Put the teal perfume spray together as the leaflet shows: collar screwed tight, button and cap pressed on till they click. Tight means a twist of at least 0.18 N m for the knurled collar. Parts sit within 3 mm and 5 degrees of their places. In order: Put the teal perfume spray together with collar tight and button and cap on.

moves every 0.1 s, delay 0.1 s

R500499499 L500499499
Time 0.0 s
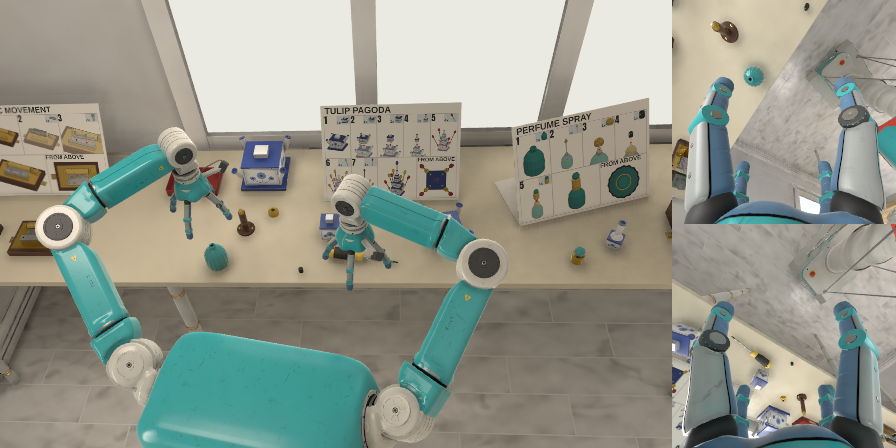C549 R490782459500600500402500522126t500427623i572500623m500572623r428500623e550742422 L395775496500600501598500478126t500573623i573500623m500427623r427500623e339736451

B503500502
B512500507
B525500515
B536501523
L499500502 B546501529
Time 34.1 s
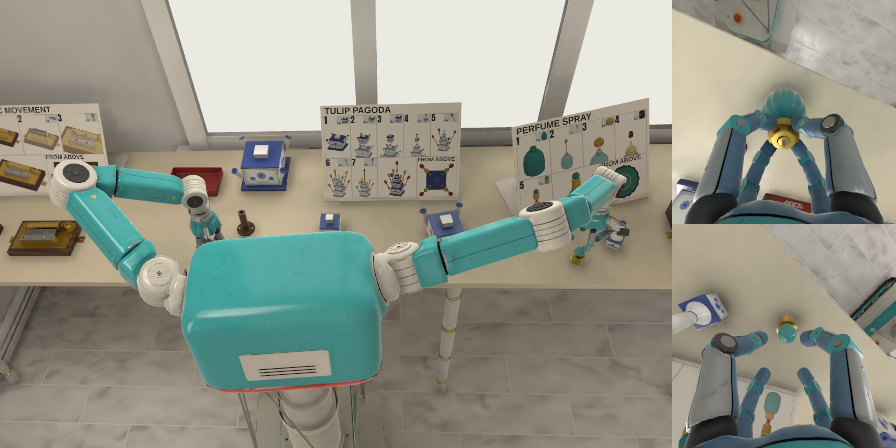C549 R644836509500600500401500513051t500468623i532500623m500532623r468500623e592762462 L385836520500600501448501415025t500519622i520500621m500481621r481500621e326748496

L500501500499522500500t500491496i487500495m500513495r512500495
L501499500500508500500t500501500i500500501m500499500r499500500
L500499500t500502500i501500500m500498500r498500500
L500499499t500502500i502500500m500497500r498500500
L500498500t500503500i503500499m500497500r497500500
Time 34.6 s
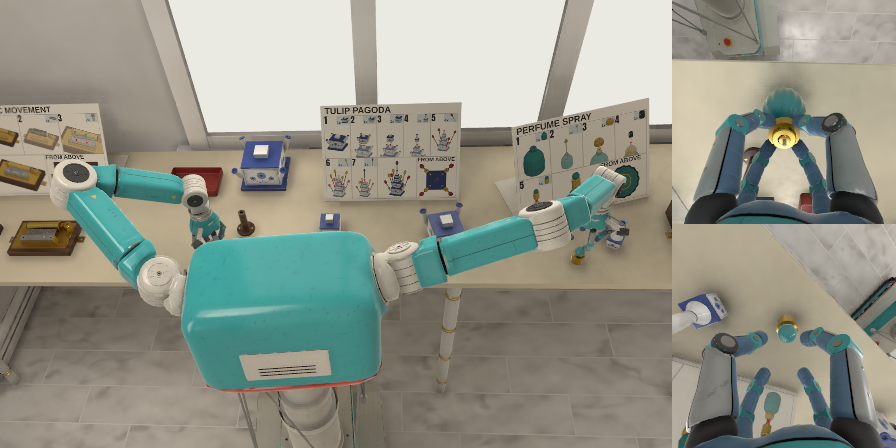C549 R644836509500600500401500513051t500468623i532500623m500532623r468500623e592762462 L385836520500600500427500431031t500522622i522500622m500478622r478500622e326748496

L500498500500498500500t500510500i510500500m500491501r490500501
L500498500500489500500m500491501r490500501
L500499499500476500500t500507501m500492501
L500499499500461500500i504500501
L500499499500449500500e503496500
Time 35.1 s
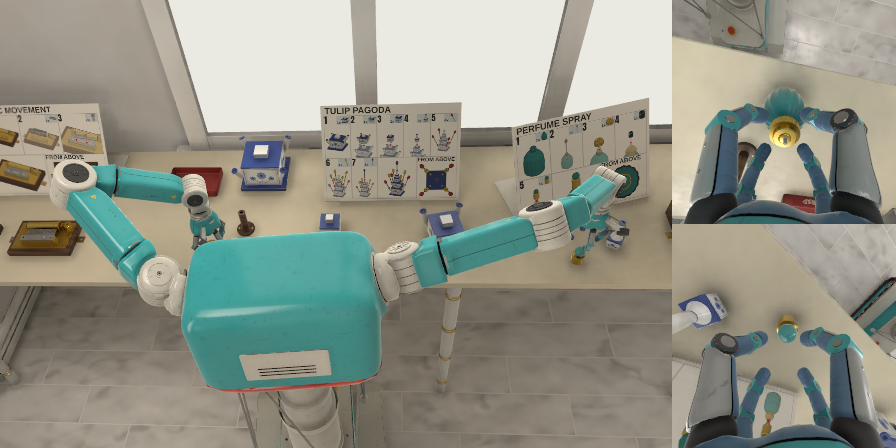C549 R644836509500600500401500513051t500468623i532500623m500532623r468500623e592762462 L385836521500600500447500415051t500533623i532500622m500469623r468500623e326748496

L500499499500444501500
L500498499500442501500
L500499499500442501500e503497501
L500499500500443500500
L500499500500443501500
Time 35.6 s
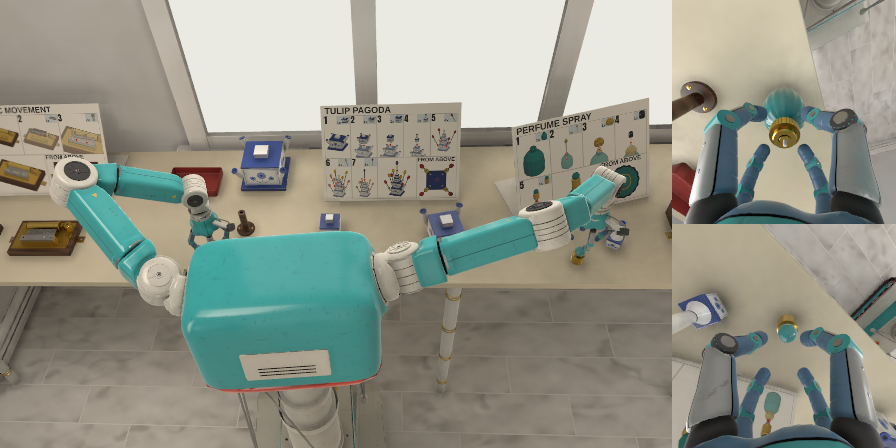C549 R644836509500600500401500513051t500468623i532500623m500532623r468500623e592762462 L385836520500600500546500411052t500533623i533500623m500467623r468500623e327746496

L500499499500442501500e502495500
L500499499500442501500
L500498499500443501500
L500499500501443501500e503495500
L500499500501443501500
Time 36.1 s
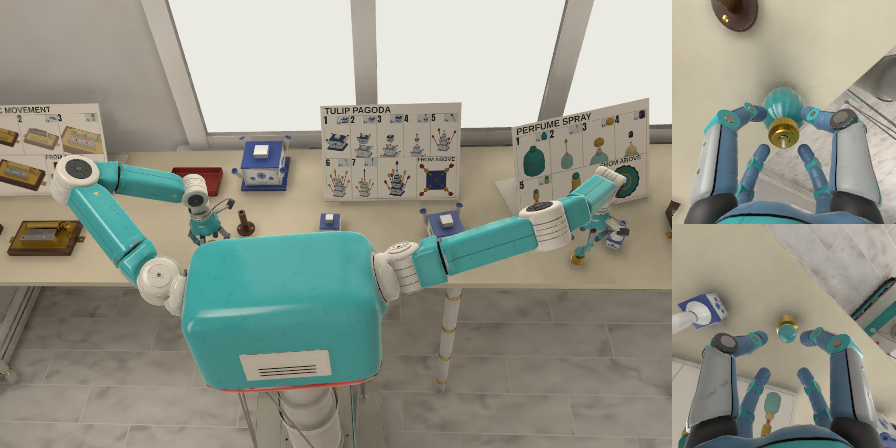C549 R644836509500600500401500513051t500468623i532500623m500532623r468500623e592762462 L385836520500600500600500497052t500533623i533500623m500467623r468500623e328745496

L500499499500443501500
L500499499500443500500e503495500
L500499500500442500500
L500498499500442501500
L500499499500443501500e504495501
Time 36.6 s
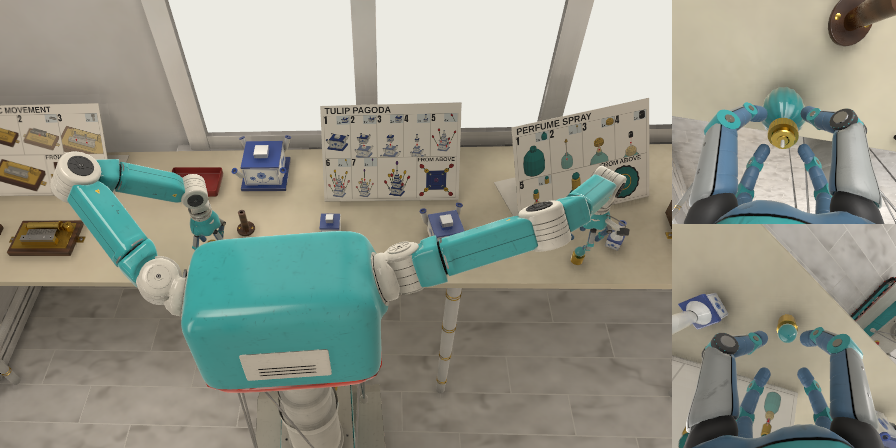C549 R644836509500600500401500513051t500468623i532500623m500532623r468500623e592762462 L385836521500600500551500586052t500533623i533500623m500467623r468500623e329742496

L500499499500443501500t500495500i496500500m500504500r503500500
L500499500500443501500t500495499i493500499m500507499r506500499
L500499500500444501500t500484494i477500491m500523491r522500492e505495500
L500499500500451501500t500496499i495500499m500505499r504500499
L500498499500463500500t500503502i505500502m500495502r496500502
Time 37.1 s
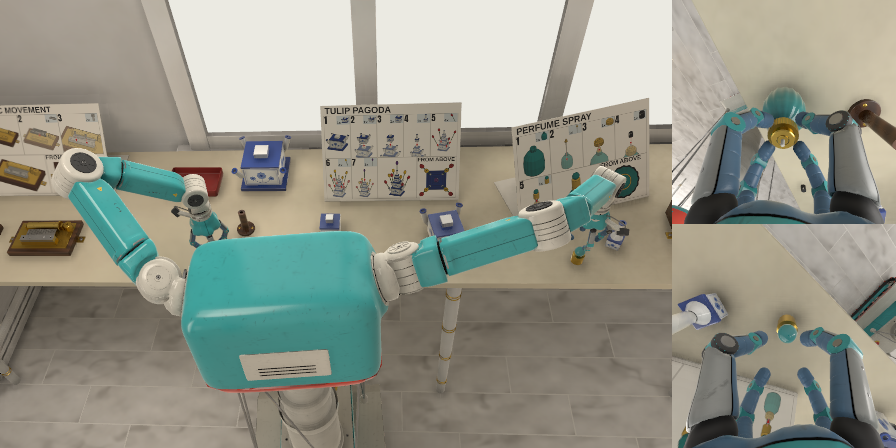C549 R644836509500600500401500513051t500468623i532500623m500532623r468500623e592762462 L385836521500600500452500588030t500523620i521500620m500479620r478500620e331740496

L500498499500479500500t500507503i509500504m500491504r492500504
Lt500504501i506500502m500494502r495500502
Lt500501500i502500500m500498500
L500499500500500500500r500500499
Lt500496500i495500500m500505500r505500500
L501498500t500489500i489500500m500511500r511500500
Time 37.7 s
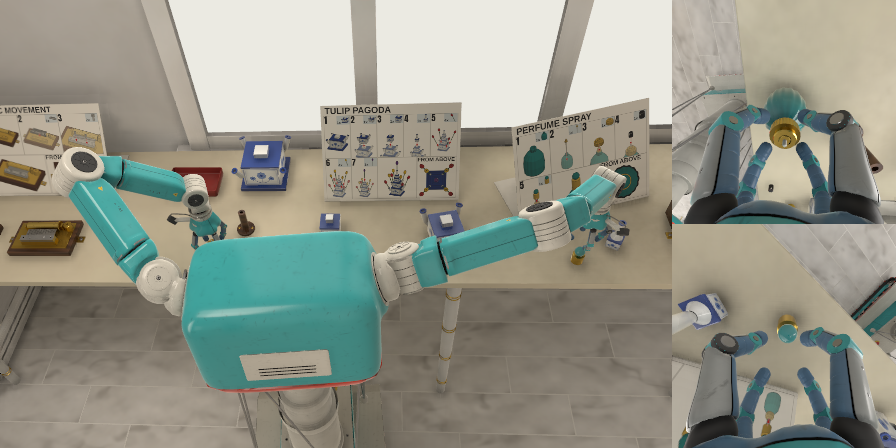C549 R644836509500600500401500513051t500468623i532500623m500532623r468500623e592762462 L385836521500600500431500572044t500529623i529500623m500471623r471500623e332739496

L502498501t500491497i487500496m500512496r513500496
Lt500498500i497500500m500502500r503500500
Lt500496498i495500498m500505498r505500498
L500499500t500483492i476500488m500523488r523500488
L500500500t500472483i462500473m500537474r537500474
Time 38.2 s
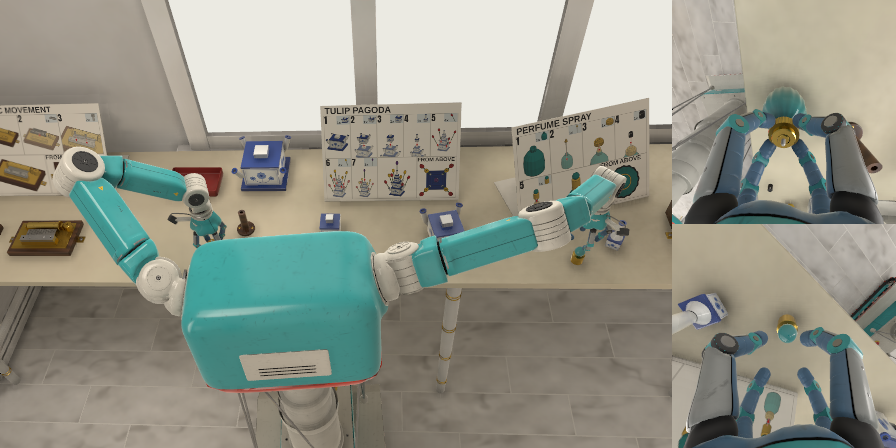C549 R644836509500600500401500513051t500468623i532500623m500532623r468500623e592762462 L385836521500600499431501572030t500522623i522500623m500478623r479500623e332739496

L500502500t500472482i462500471m500537472r537500472
L500503499500502500500i462500470m500537471r537500471
L500503499500512500500t500471480i460500468m500539469r538500469
L500503500500525500500t500470479i459500465m500540467r540500467
L500503500500540499500e500504503
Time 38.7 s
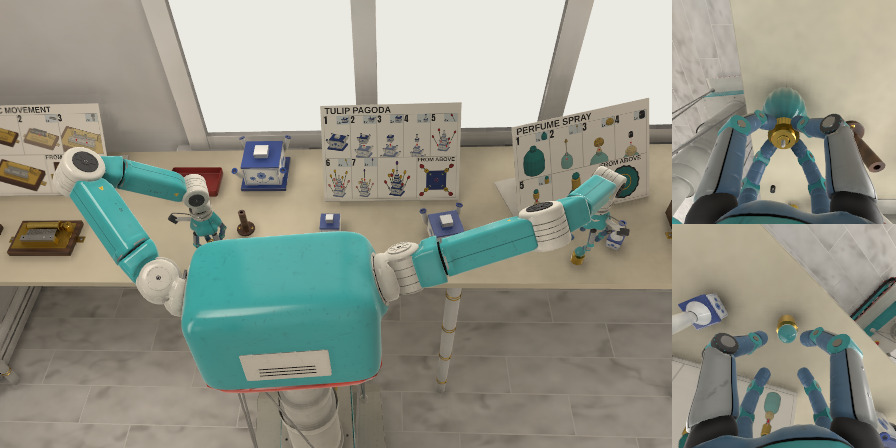C549 R644836509500600500401500513051t500468623i532500623m500532623r468500623e592762462 L385836521500600500436500577025t500519622i520500622m500481622r481500622e332739497

L500503500500551499500
L500503500500557499500
L500503500500559499500e498507502
L500503500500559499500
L500503500500558499500
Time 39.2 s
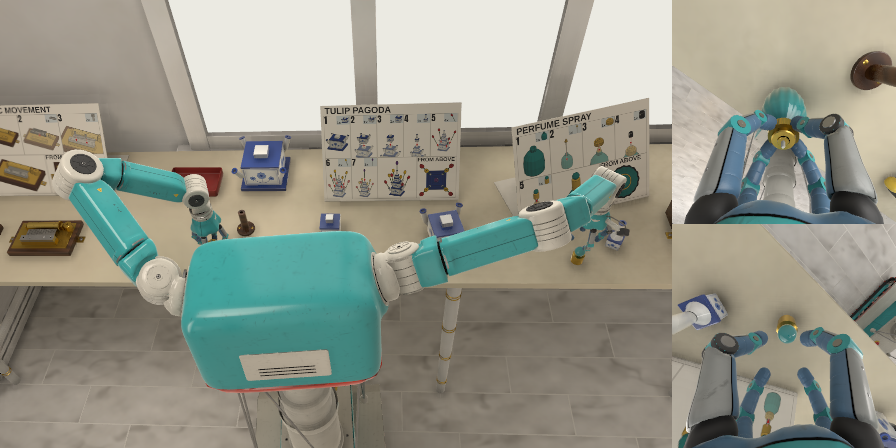C549 R644836509500600500401500513051t500468623i532500623m500532623r468500623e592762462 L385836521500600500521500598025t500519622i520500622m500480622r481500622e331741497

L500503500500558499500e498506502
L500503500500559499500
L500503500500559500500
L500503500500559499500e500506502
L500503500500558499500
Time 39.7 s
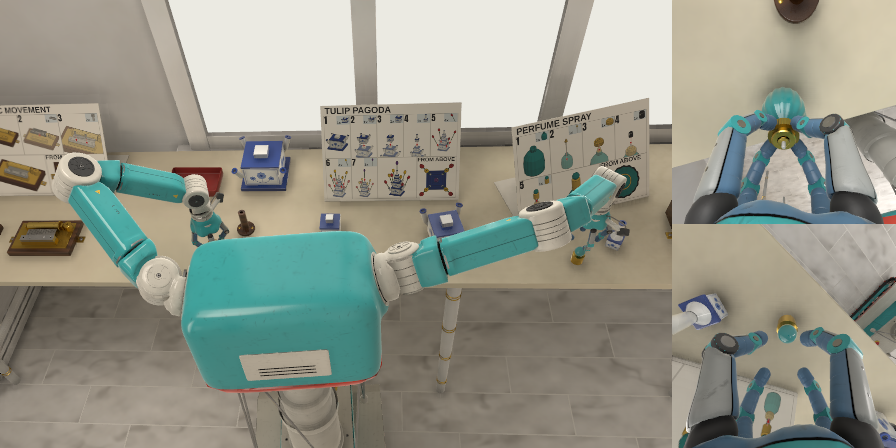C549 R644836509500600500401500513051t500468623i532500623m500532623r468500623e592762462 L385836521499600500596500528025t500519622i520500622m500480621r481500622e329744497

L500503500500558499500
L500503500499559499500e499505502
L500503500499559499500
L501503500500558499500
L500503500500558499500e499505502
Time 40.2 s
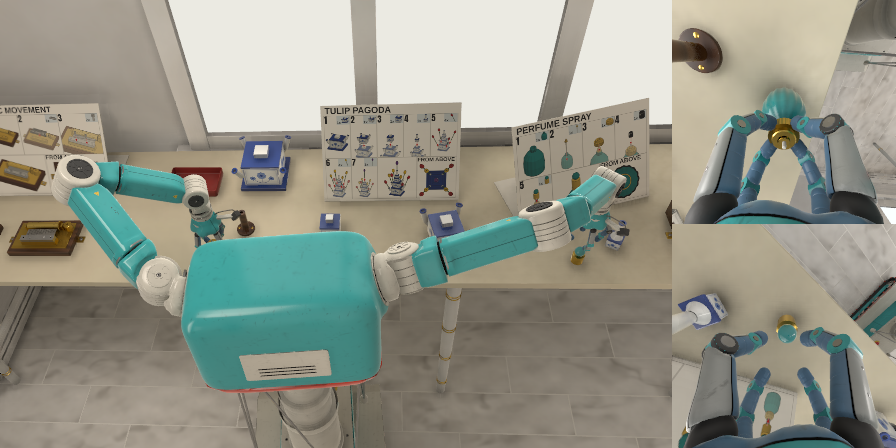C549 R644836509500600500401500513051t500468623i532500623m500532623r468500623e592762462 L385837521500600500571500429025t500519622i519500622m500481621r481500622e328745497

L500503500500559499500
L501503500500559500500
L500503499500559500500e500504502
L500503499499557499500
L501503500499549499500
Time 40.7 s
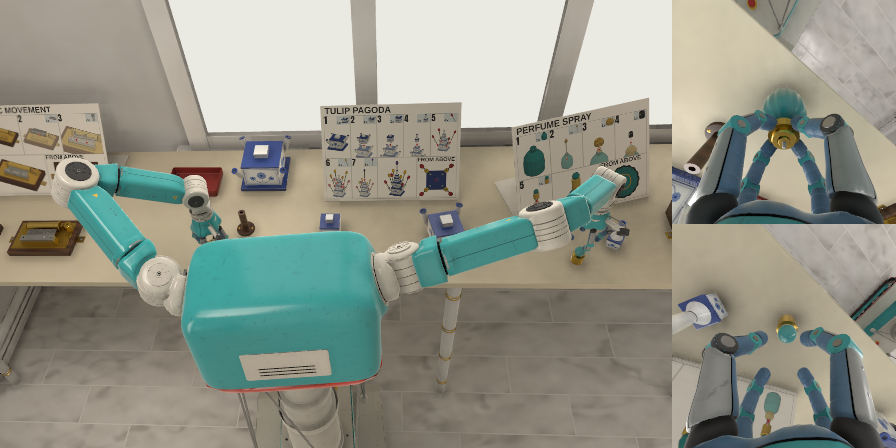C549 R644836509500600500401500513051t500468623i532500623m500532623r468500623e592762462 L385837521500600501472501404025t500519622i519500622m500481621r481500622e327747497

L500503500500538500500t500476485i466500476m500533477r533500477
L500501499500522500500t500491496i487500494m500513494r513500494
L500500499t500501500i500500501m500499500r499500500e503498501
L500499500t500502500i502500500m500498500r499500500e503498501
L501498500t500502500i502500500m500497500r498500500
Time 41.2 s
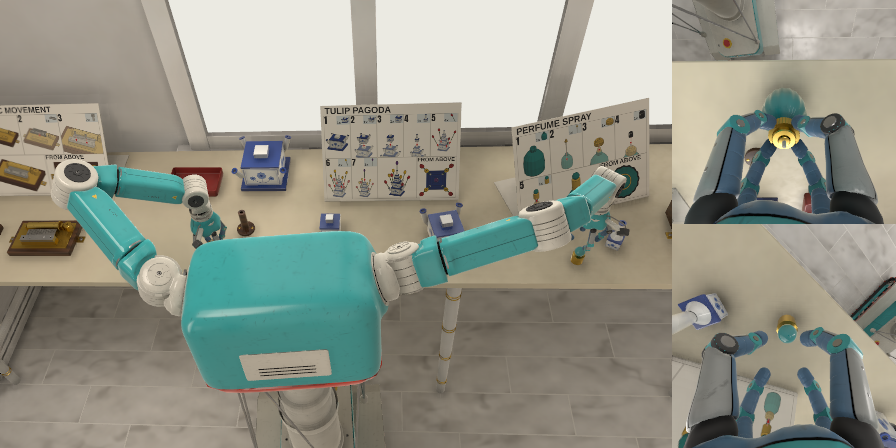C549 R644836509500600500401500513051t500468623i532500623m500532623r468500623e592762462 L385837521500600500425500434028t500521622i521500622m500480622r480500622e326748497

Lt500503500i503500499m500497500r497500500
L500498499500498500500t500510500i511500500m500490501r489500500
L500498499500488500500t500511501i510500501r489500501
L500499499500476500500t500507501m500492501r492500501
L500499499500461500500e502497500
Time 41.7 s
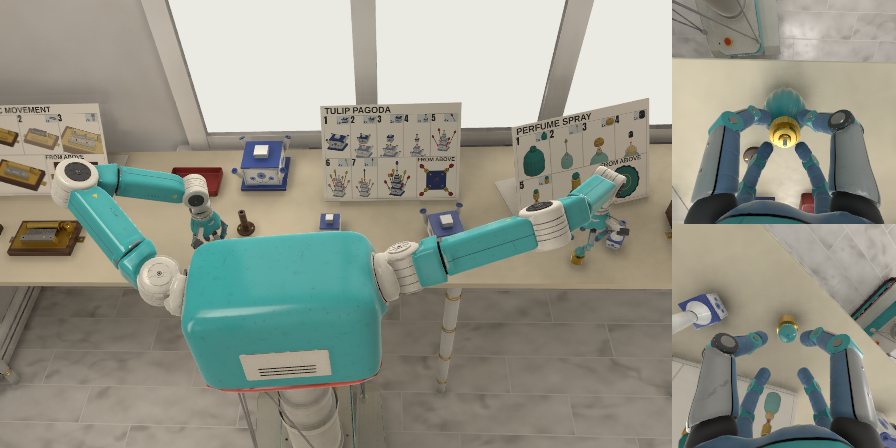C549 R644836509500600500401500513051t500468623i532500623m500532623r468500623e592762462 L385836521500600500430500429046t500531623i530500623m500471623r470500623e326748496

L500499499500449501500
L500499499500443501500
L500499500500442501500e502498501
L500499500500442500500
L500499499500443500500e503495500
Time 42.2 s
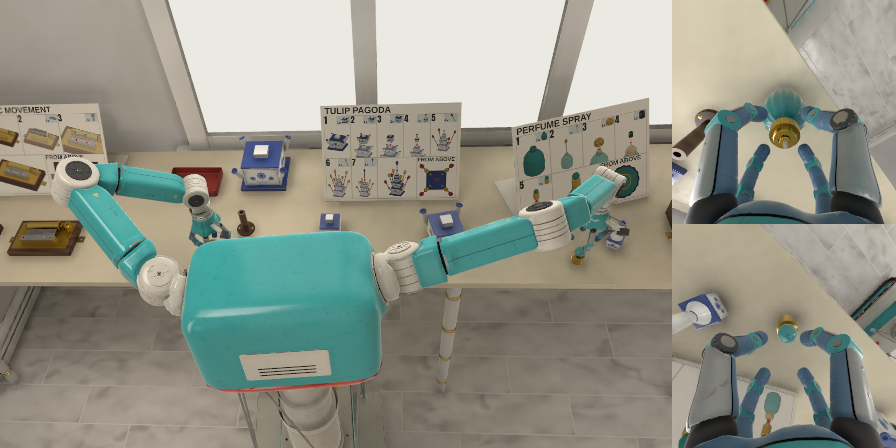C549 R644836509500600500401500513051t500468623i532500623m500532623r468500623e592762462 L385836521500600500513500401053t500533623i533500623m500467623r467500623e327746497

L500499499500442501500
L500498499500442501500
L500499499500442501500e503496500
L499499500500442501500
L500499500500442501500
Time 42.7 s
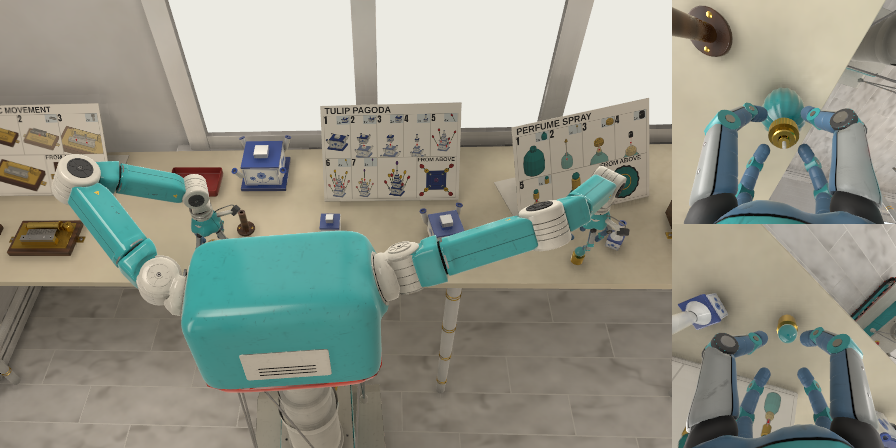C549 R644836509500600500401500513051t500468623i532500623m500532623r468500623e592762462 L385836521500600500593500464053t500533623i533500623m500467623r467500623e329744497

L500499499501442501500e503495500
L500499499501443501500
L500498500500443500500e504494500
L500499500500442500500
L500499499500442501500
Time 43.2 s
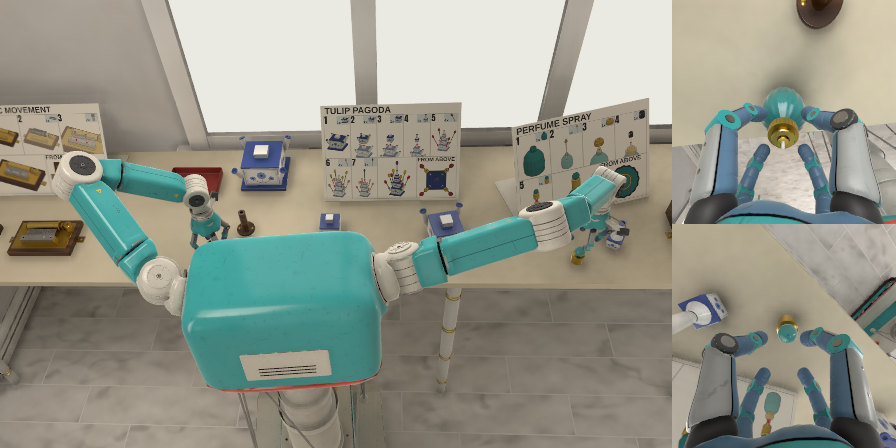C549 R644836509500600500401500513051t500468623i532500623m500532623r468500623e592762462 L385836521500600500576500565053t500533623i533500623m500467623r467500623e330742497

L500499499500442501500e505495500
L500498500500442501500
L500498499500442501500
L500499499500442501500t500495500i496500500m500504500r504500500e505494501
L500499499500442501500t500491497i487500496m500512496r513500496
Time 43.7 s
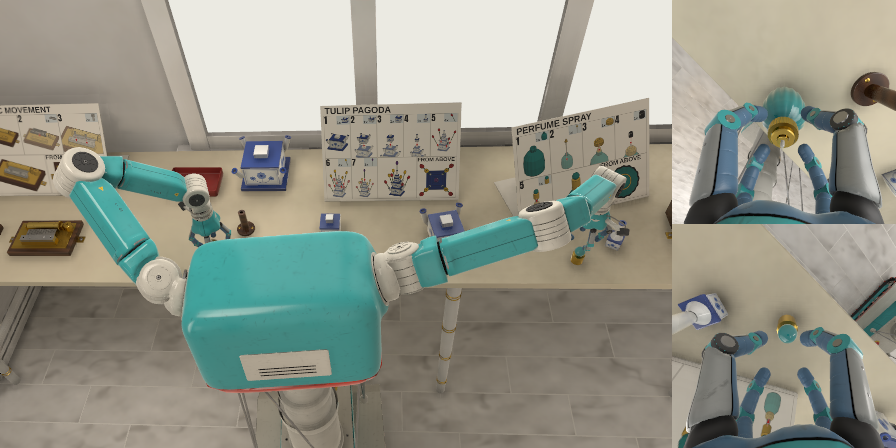C549 R644836509500600500401500513051t500468623i532500623m500532623r468500623e592762462 L385836521500600500479500598053t500533623i533500623m500467623r467500623e332739497

L501499500500444501500t500497500i497500500m500503500r503500500e499501501
L500499500500452500500t500490497i487500496m500513496r513500496
L499499500500463500500t500502502i504500502m500497502r497500502
L500499499500479500500t500503501
Lm500493502r493500502
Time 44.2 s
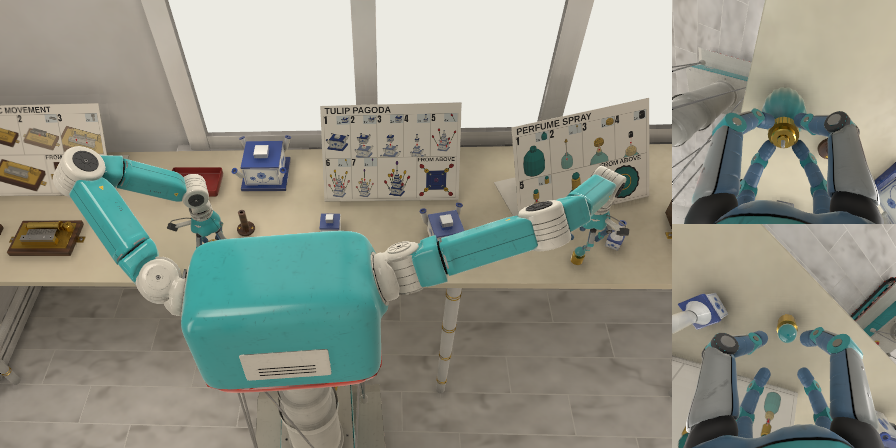C549 R644836509500600500401500513051t500468623i532500623m500532623r468500623e592762462 L385836521500600500409500542033t500524622i523500621m500477621r478500621e333739497

L500499499500499500500m500497500
Li501500500m500499500r499500500
L500498500t500496500i495500500m500504500r505500500
Lt500491500i491500500m500509500r509500500
L499498500t500491497i486500495m500513496r513500495
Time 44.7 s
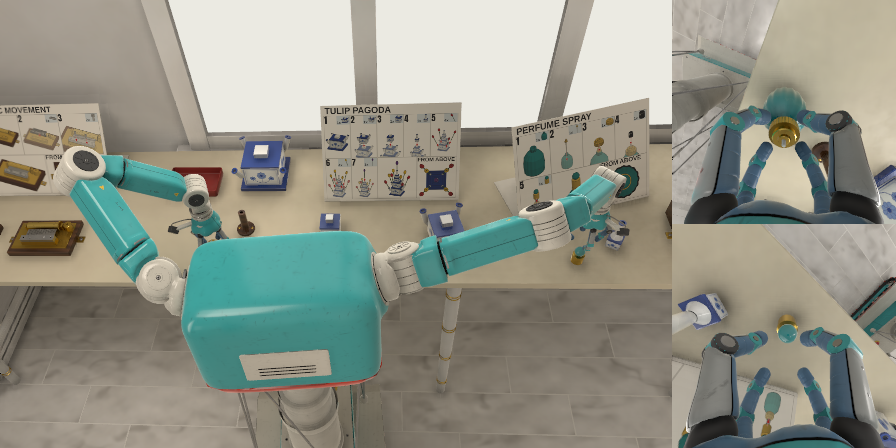C549 R644836509500600500401500513051t500468623i532500623m500532623r468500623e592762462 L385836521500600500407500536040t500527623i527500623m500473623r474500623e333739497

L499498500t500498500i497500500m500502500r503500500
L500498500t500498500i496500499m500502500r503500500
L501499500t500485493i478500489m500521490r521500490
L500500500t500474484i463500474m500536475r536500475
L500502500t500477486i467500477m500531479r532500478
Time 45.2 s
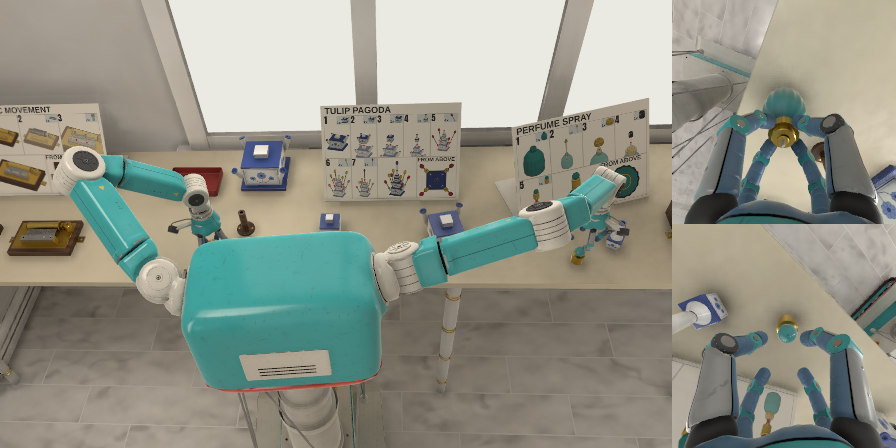C549 R644836509500600500401500513051t500468623i532500623m500532623r468500623e592762462 L385836521500600500407500536027t500520622i521500623m500480622r480500622e333739497

L500503499500502500500t500478487i467500478
L500503499500511500500t500477486i465500476m500533478r533500477
L500503500500523500500t500474483i462500471m500536473r536500472
L500503500500538500500t500471480i459500467m500538469r539500468
L500503500500550499500t500471479i459500465m500539467r539500466
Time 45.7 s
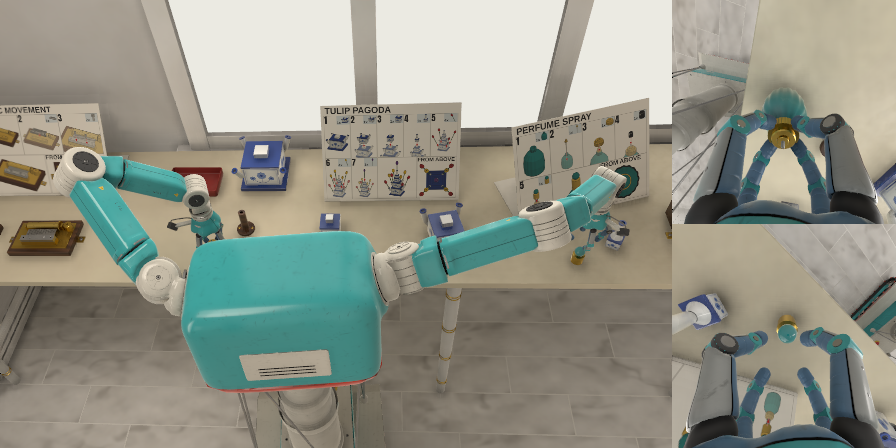C549 R644836509500600500401500513051t500468623i532500623m500532623r468500623e592762462 L385837521500600500418500557025t500519622i520500622m500481621r481500622e332739497

L500503500500555499500r539500467e498506502
L500503500500555499500
L500502500500555500500
L500502500500556499500e498505501
L500503500500556499500
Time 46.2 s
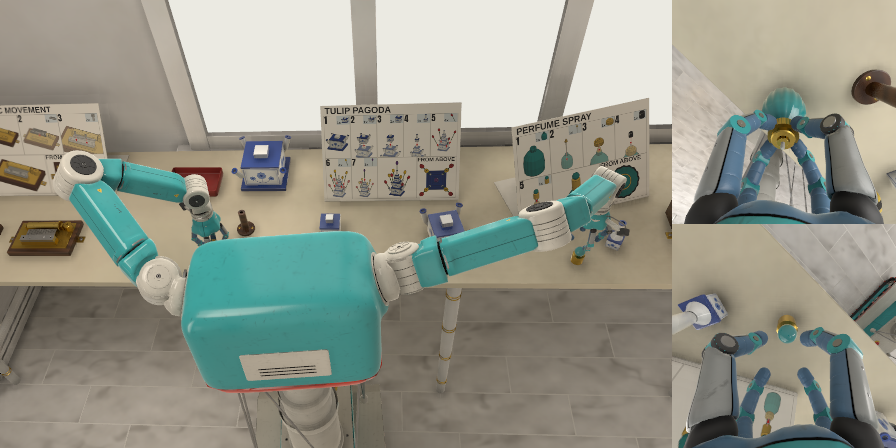C549 R644836509500600500401500513051t500468623i532500623m500532623r468500623e592762462 L385837521499600500503500600025t500519621i520500622m500480621r481500621e330742497

L500503500500556499500
L500504500500556499500e498506502
L500505500500555499500e500505503
L500506500500555499500e499506503
L500507500500556499500e499507503
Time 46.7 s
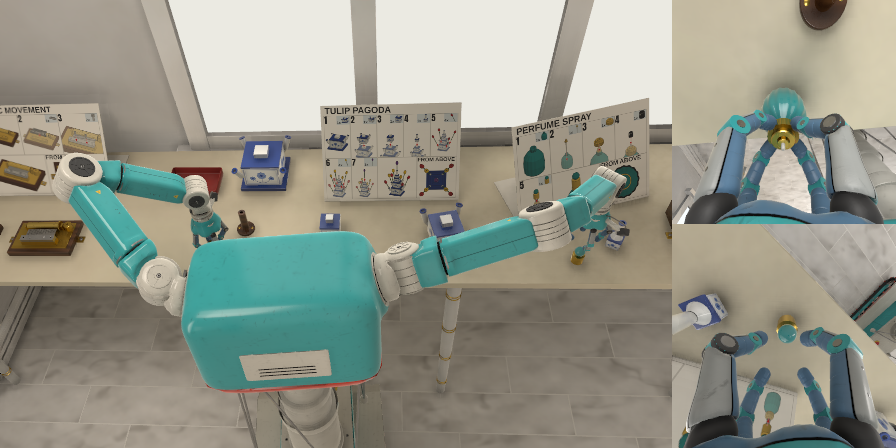C549 R644836509500600500401500513051t500468623i532500623m500532623r468500623e592762462 L385837521500600500587500550025t500519621i520500622m500480621r481500621e329744497

L500508500500556499500e498508503
L500509500499556499500e499508504
L500510500499556500500e499508505
L500511501499554500500e500509506
L500511500499547499500e501508505
